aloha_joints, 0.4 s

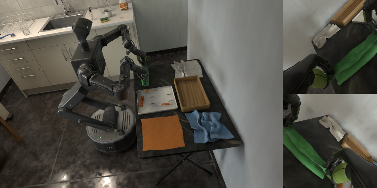R joints 81 38 -82 129 50 -88 77, 418 -72 67, 0 0 -100, 98 20 0, 0, tips 16 42 122, 23 56 125, 6 55 123, -10 43 56, -22 42 51. L joints 87 51 -89 133 52 -81 77, 417 140 67, 0 1 -100, -99 14 0, 0, tips 16 -44 122, 23 -55 124, 6 -54 123, -10 -43 56, -22 -42 51. Torso joints 258. Base. Camera 547 -1335 1029, -10 74 -66, 99 0 -15
[1.526, 0.899, -1.553, 2.329, 0.911, -1.416, 1.338, 0.00, 0.016, -0.044, 0.122, 0.023, -0.055, 0.124, 0.006, -0.054, 0.123, -0.010, -0.043, 0.056, -0.022, -0.042, 0.051, 1.416, 0.666, -1.436, 2.253, 0.867, -1.539, 1.345, 0.00, 0.016, 0.042, 0.122, 0.023, 0.056, 0.125, 0.006, 0.055, 0.123, -0.010, 0.043, 0.056, -0.022, 0.042, 0.051, 0.258, 0.000, 0.000, 0.000]

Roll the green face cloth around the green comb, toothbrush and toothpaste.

[1.492, 0.910, -1.570, 2.378, 0.859, -1.427, 1.378, 0.00, 0.016, -0.050, 0.120, 0.022, -0.051, 0.123, 0.006, -0.052, 0.122, -0.011, -0.042, 0.056, -0.021, -0.042, 0.051, 1.383, 0.668, -1.458, 2.301, 0.820, -1.555, 1.389, 0.00, 0.017, 0.047, 0.120, 0.022, 0.052, 0.123, 0.006, 0.053, 0.123, -0.010, 0.042, 0.056, -0.022, 0.042, 0.051, 0.258, 0.000, 0.000, 0.000]
